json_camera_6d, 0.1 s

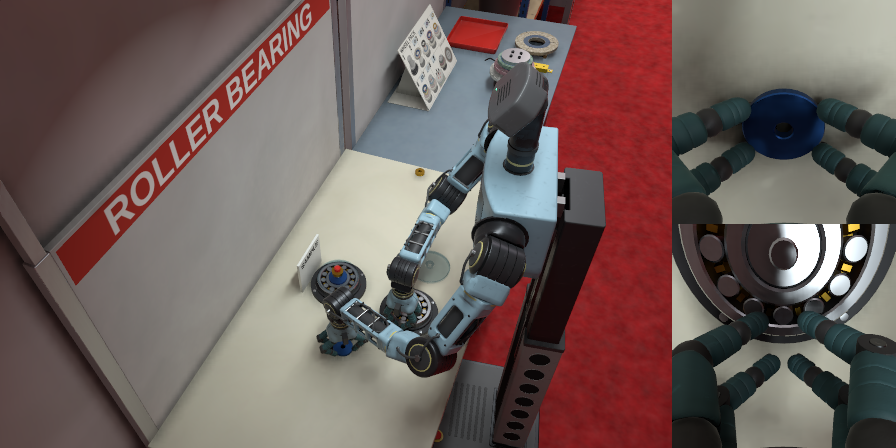R 190 276 1721, 6 69 73, 91 26 -32, 20, tips 18 -18 130, 19 18 131, -19 10 129, -19 -11 129. L 21 360 1730, 5 69 72, 97 -22 14, 41, tips 19 28 113, 19 -29 113, -19 -29 113, -19 29 113. Base. Camera 1499, -5 -69 -72
{"right": {"position": [0.190, 0.276, 1.721], "rotation": [0.404, -0.680, 0.612, 0.913, 0.258, -0.315], "gripper": 0.020, "thumb": [0.018, -0.018, 0.130], "index": [0.019, 0.018, 0.131], "middle": [-0.019, 0.010, 0.129], "ring": [-0.019, -0.011, 0.129]}, "left": {"position": [0.021, 0.360, 1.730], "rotation": [-0.249, -0.691, 0.678, 0.967, -0.216, 0.135], "gripper": 0.041, "thumb": [0.019, 0.028, 0.113], "index": [0.019, -0.029, 0.113], "middle": [-0.019, -0.029, 0.113], "ring": [-0.019, 0.029, 0.113]}, "base": [0.000, 0.000, 0.000]}

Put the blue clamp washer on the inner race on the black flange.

{"right": {"position": [0.189, 0.268, 1.712], "rotation": [0.404, -0.680, 0.612, 0.913, 0.258, -0.315], "gripper": 0.037, "thumb": [0.018, -0.026, 0.130], "index": [0.019, 0.027, 0.131], "middle": [-0.019, 0.025, 0.131], "ring": [-0.019, -0.024, 0.130]}, "left": {"position": [0.021, 0.360, 1.731], "rotation": [-0.249, -0.691, 0.679, 0.967, -0.215, 0.136], "gripper": 0.025, "thumb": [0.018, 0.027, 0.112], "index": [0.019, -0.024, 0.113], "middle": [-0.019, -0.025, 0.113], "ring": [-0.019, 0.024, 0.113]}, "base": [0.000, 0.000, 0.000]}
